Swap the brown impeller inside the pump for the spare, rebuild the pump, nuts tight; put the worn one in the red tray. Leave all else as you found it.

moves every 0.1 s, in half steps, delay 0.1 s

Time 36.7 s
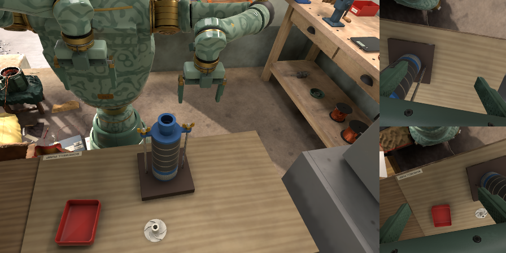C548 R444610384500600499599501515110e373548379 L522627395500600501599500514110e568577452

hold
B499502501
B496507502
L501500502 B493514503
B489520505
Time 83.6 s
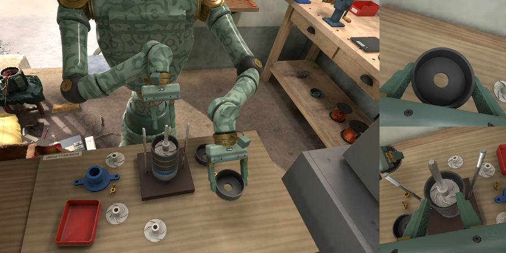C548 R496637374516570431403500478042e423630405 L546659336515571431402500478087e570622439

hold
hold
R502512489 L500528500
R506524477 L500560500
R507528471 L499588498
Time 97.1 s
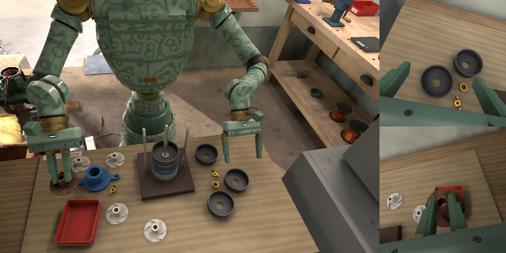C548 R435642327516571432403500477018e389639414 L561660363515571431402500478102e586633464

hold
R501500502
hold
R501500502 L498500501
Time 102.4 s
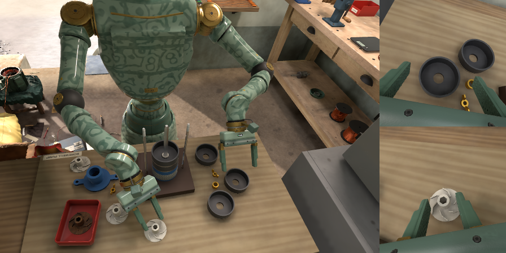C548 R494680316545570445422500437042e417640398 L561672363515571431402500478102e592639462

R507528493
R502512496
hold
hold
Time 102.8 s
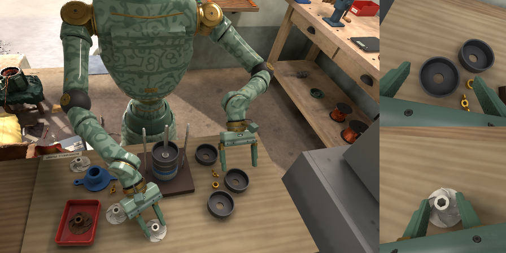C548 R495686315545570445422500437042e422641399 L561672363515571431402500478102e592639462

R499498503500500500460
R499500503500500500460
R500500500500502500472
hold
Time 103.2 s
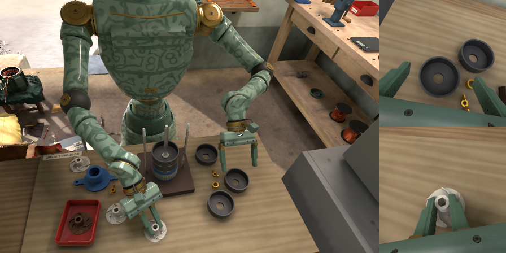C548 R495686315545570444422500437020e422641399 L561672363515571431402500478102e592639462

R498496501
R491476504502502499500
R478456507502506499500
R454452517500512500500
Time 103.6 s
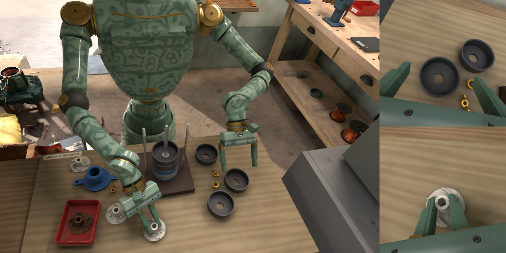C548 R493681315543570444420501439020e418640398 L561672363515571431402500478102e592639462

R427462528500520500500e426522512
R409466540500528500500e415530521
R404468551501532502500
R411472565501536502500
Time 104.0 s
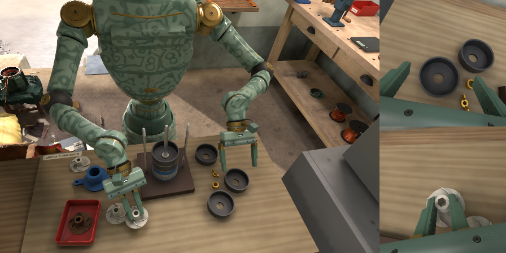C548 R478674322534570438412501452020e406644401 L561672363515571431402500479102e592639462

R422474574501536502500
R444480574500530500500
R467486566500522500500
R485494539501514502500
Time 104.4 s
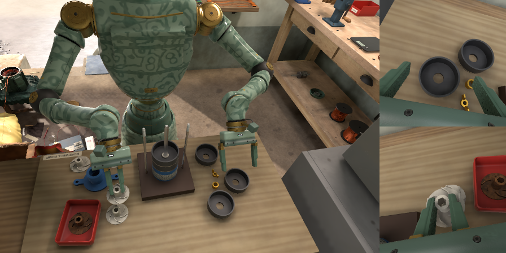C548 R463669339518570431403501475020e391650408 L561672363515571431402500479102e592639462

hold
hold
hold
R501498502 L498496501
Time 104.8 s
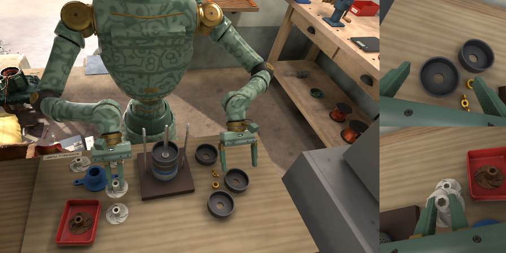C548 R463669340516571431402500478020e391650408 L561672363515571431402500478102e592639462

R501486502e497482499 L499486503e501482502
R501468502e492454498 L501468502e501460502
R499452503e489432495 L501452502e499446503
R498450504e491430497 L499452503e497444502
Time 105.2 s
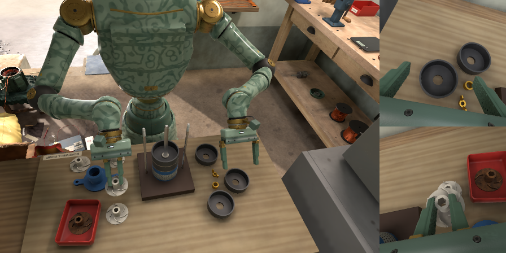C548 R463664340516570431402500478020e391646408 L561667363515571431402500478102e592635462

R498458501e493434500 L498456501e497446502
R500470500e494440502 L500468500e495452503
Re494462499 Le497472502
hold
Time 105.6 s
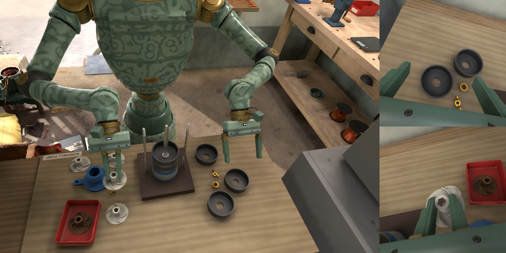C548 R463656341516570431402500478020e389630408 L561659363515571431402500479102e591622463

hold
L500498500
hold
R498494501 L499498503
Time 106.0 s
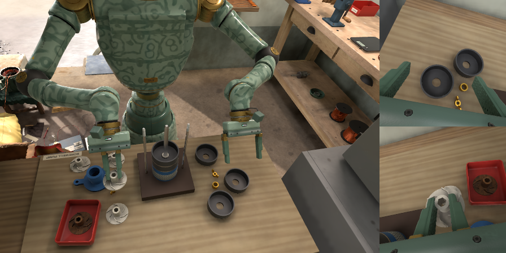C548 R463657340516571431402500478020e389630407 L561660363515571431402500479102e592622463

R500470500500498500500 L499522506
R500438500500494500500 L498550508500498500500
R501410502500490500500 L498562511
R505398504500488500500 L496562512
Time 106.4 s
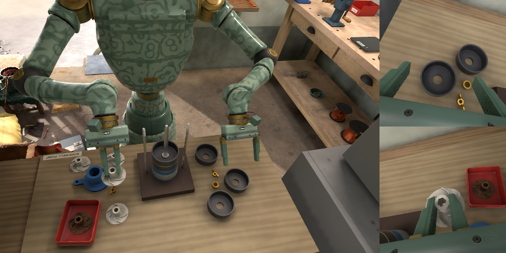C548 R463648340518571431403500475020e388627406 L561667364516571431402500478102e591624464

R515394512500486500500 L498542508
R526396516500486500500
R540404526500486500500
R552412535500484500500
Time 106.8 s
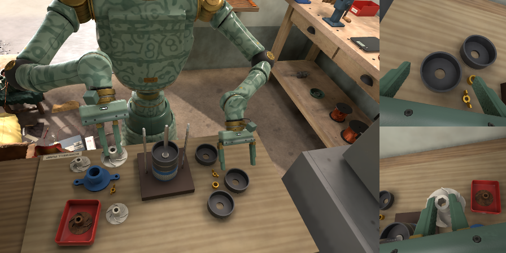C548 R468623344525571434407500464020e391614400 L561674366516571431403500478102e590628465

R566434544500484500500
R578452554500484500500
R584472559500486500500
R588488561500488500500
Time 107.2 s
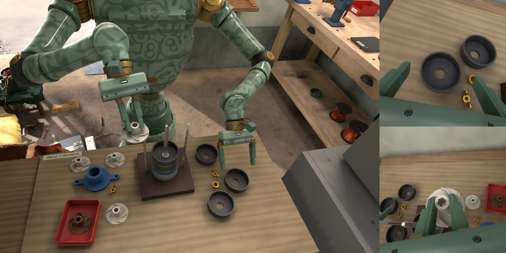C548 R484613354532571437411500454020e402607395 L561674366516571431402500478102e590628465

R581500556500488500500e564500495
R569506548501490497500e556506501
R543506531e534506501
R516502513500498500500
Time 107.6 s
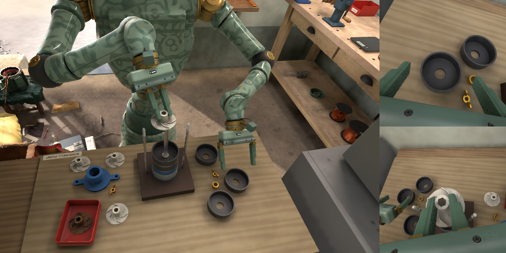C548 R498613364537570439414501448020e413607395 L561674366516571431402500478102e590628465

hold
hold
R498518501 L500522490
R498536501 L503544479
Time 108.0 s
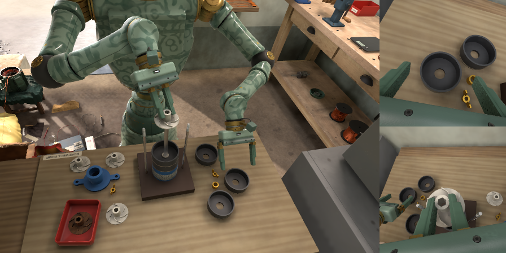C548 R499615365537571440415500448020e414608395 L561676365516571431403500478102e589628465

R497548499500498500500 L504556473
R497552499 L505552475
R498570501 L505542482498500501500
R498592501 L504530488
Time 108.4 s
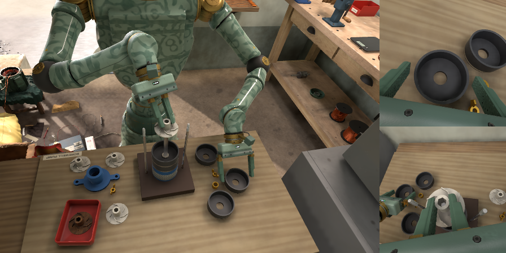C548 R499624364538570440415501447020e412613396 L562686360516571431402500478102e586632462

R500606500
R498606501 L499504498500500500460
R498596501 L500500500500500500460
R498582501 L500500500500500500460
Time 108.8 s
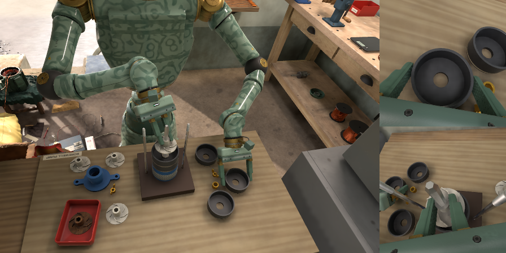C548 R499647365538570440415500447020e408627402 L562689359515571431402500478087e584633461

R498560501 L500498500500500500490
R498540501 L500498500500500500490
R498520501 L501498502500500500490
R498508501500502500522 L500494500
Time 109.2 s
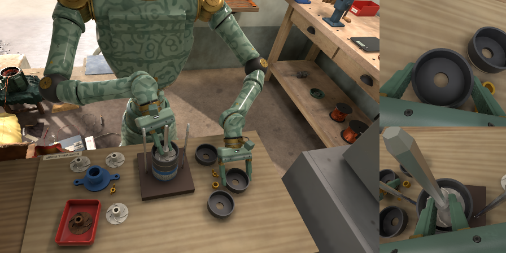C548 R499655365538570440415500447020e407630404 L562689359515571431402500478087e584633461

L498472501
L498446501
L501424502
L503410501
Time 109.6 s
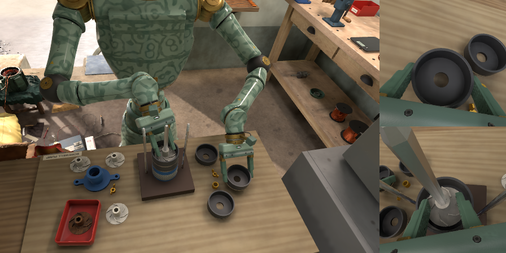C548 R499656365538570439415500448042e407631404 L562679359515570431402499478087e587629461

L503400501
R497498502 L503396501
R488482515 L498394501
R478462532 L492390503
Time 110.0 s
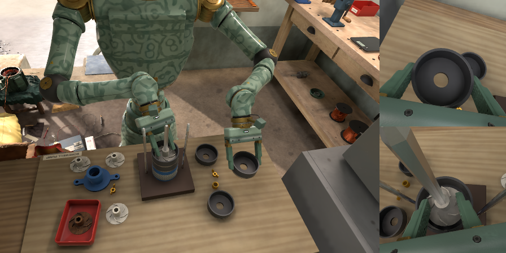C548 R498655366537570440415500448042e406630404 L563657359515571431402499478087e591621460

R469452540e481496501 L481392508
R460458541 L472396512
R447480529500504500500 L460404515
R434502516501508502500 L447410519
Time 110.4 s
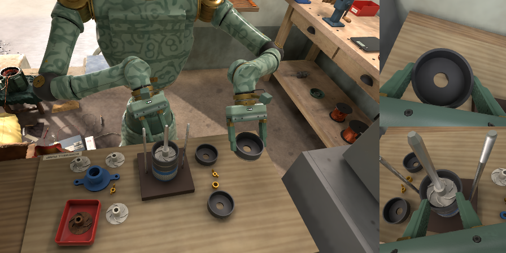C548 R489647374537570439414500449042e400630404 L557635361515571431403499478087e591612456

R415522507501512502500 L434422523
R401532504500514500500 L421432527499500498500
R396538503500514500500 L409446530
R397538502500514500500 L403460532
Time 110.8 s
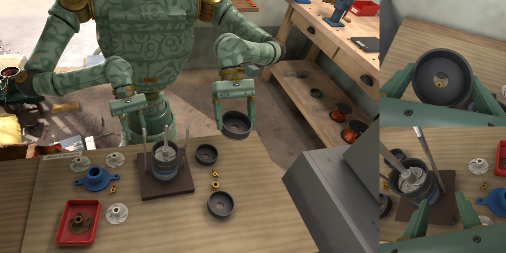C548 R469653375531570436410501457042e382631411 L541620366516570430402500478087e587605447

R397538502500514500500 L402472533
R396538503501514502500 L400482534
R396536500501514502500 L400492534
R397536502500514500500 L400498534
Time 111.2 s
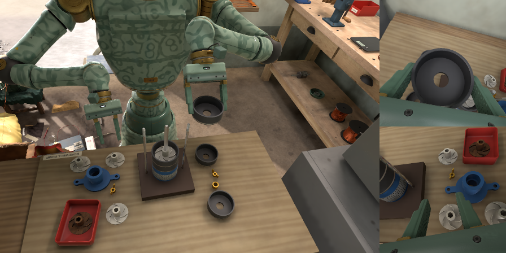C548 R447661375524571433406500466042e363626422 L520616373516570430403500478087e577598437

R396538503500514500500 L398504535
R400536502500514500500 L400506534e428470457
R412532502500512500500 L415508528
R429526502500510500500 L438508523
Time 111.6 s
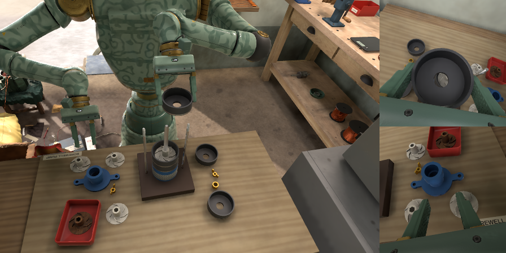C548 R426669376518570431403501475042e348617434 L499617380516570431403500478087e562591428

R460514501 L467504512
L491500504
hold
hold
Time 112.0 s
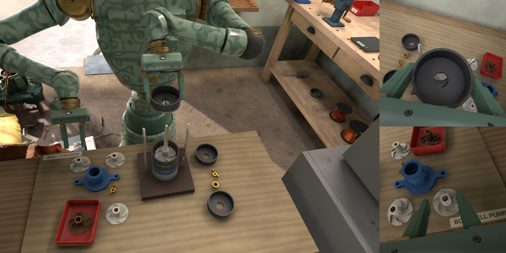C548 R421671376516570431403501478042e346614437 L495618382516571431403500478087e558590426

R501510497 L503498469
R501520494 L506498438
R502524492501500502500 L509500424
R503522491 L508502427
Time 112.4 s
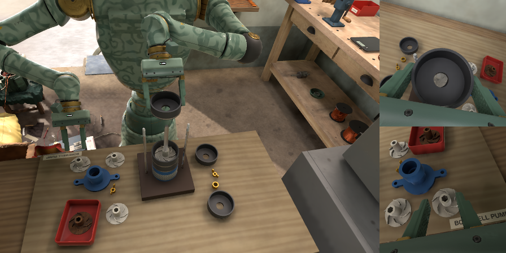C548 R421674374516571431403501478042e347616436 L496618371516571431403500477087e557595426

R502522492 L505516451
R503522493 L503532476
R502522492 L502550492e501542504
R503522491 L501562497e503548508
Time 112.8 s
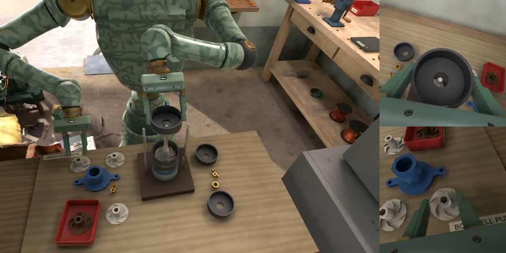C548 R422679372516571431402500478042e349619435 L497625364516570431403500478087e556602426

R503522491 L500580500
R502518492 L499594503
R502514496 L499594503
R501512497 L500584500
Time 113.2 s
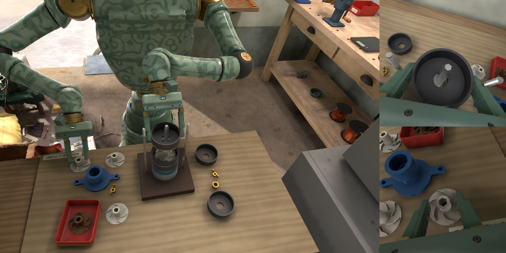C548 R422684370516571431403500478042e350622435 L497643364516570431403500478087e556613429

R501510497 L500562500
R501508497 L501538502
L499516503
R500502500
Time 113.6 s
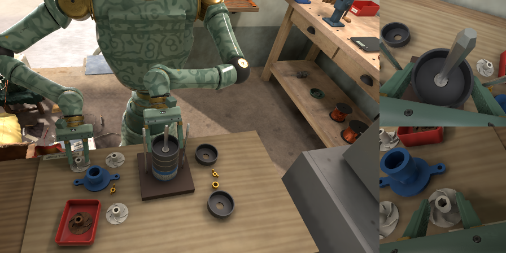C548 R422685370516571431403500478042e351623435 L497653364515570430402499478087e556617430

R500500500 L499504503502500499500
hold
hold
R500498500498500501460 L500504500502500499510
R500498500498500501460 L500504500502500499507
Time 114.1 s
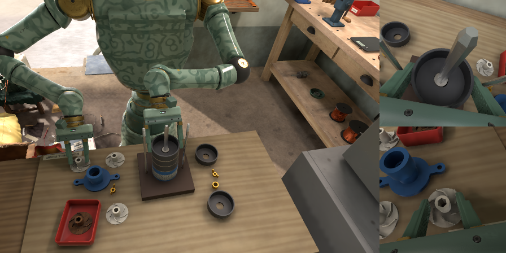C548 R422686370516571431403500478042e351623434 L497653364515570431403499478087e556618430

R501500502500500500463 L500500500
hold
R501494502 L499494506
R500470500 L495480521
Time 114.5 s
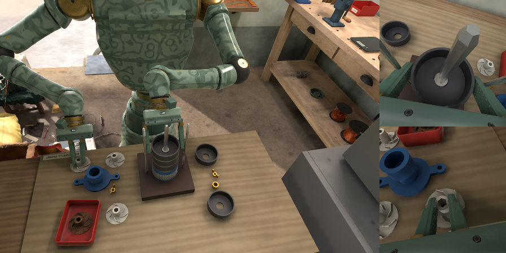C548 R423685370516571431403500478018e351623435 L497653364516571431403500478094e556618430

R499440498 L491462537
R499416503 L492448552
R501402502 L497446555499502498508
R503392501 L515456548
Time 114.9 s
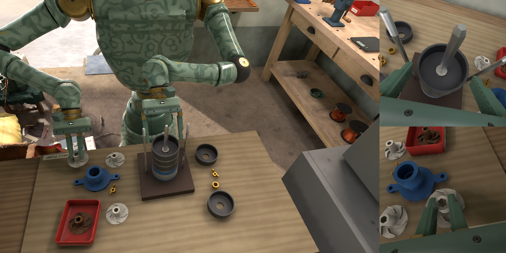C548 R422674370516571431402500478018e349618434 L495646371515571431403500478094e557616430

R507388500 L537470537
R518388498 L566480533
R529388497 L591488530
R544392497 L603494527
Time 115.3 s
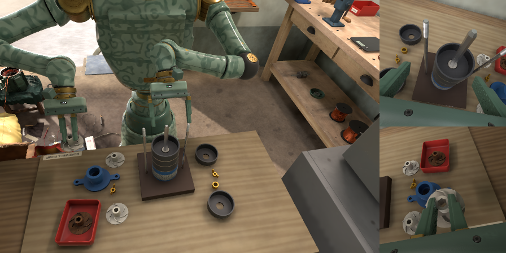C548 R425648370516571431402500478018e348609429 L505639381515570430402500479102e570613435

R555400496 L604500519
R570410493 L600512502
R583420494 L593524483501498502500
R595434494 L578540462
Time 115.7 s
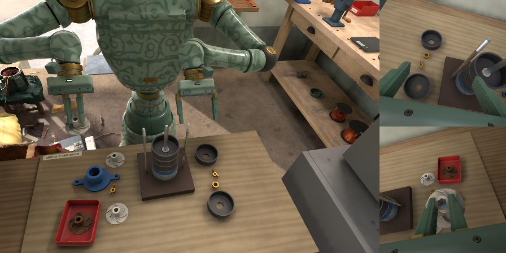C548 R438627369516571431402500478018e363608413 L527640383515570431402500479102e587613450

R601446492 L560552442
R605458491 L541560429
R609468494 L527564422
R612476494 L517566418
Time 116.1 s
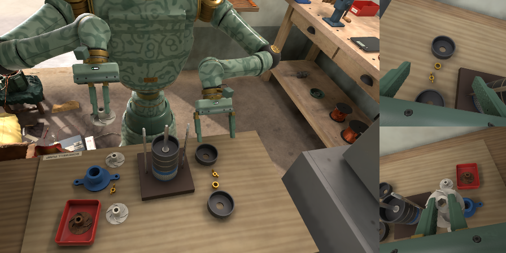C548 R457618367515571431402499478018e381603401 L538650372515571431402500478102e588616453

R612482494 L514564418
R612490494 L514564418
R612494494 L513564419
R599498493 L509554431
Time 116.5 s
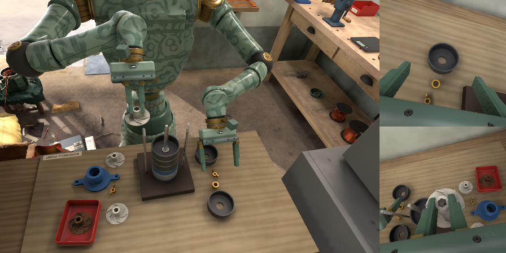C548 R484614365515571431402499479018e411597393 L543667352516571431402500478102e578622446

R582502496e578508505 L506540445
R547502497 L503520469
hold
hold
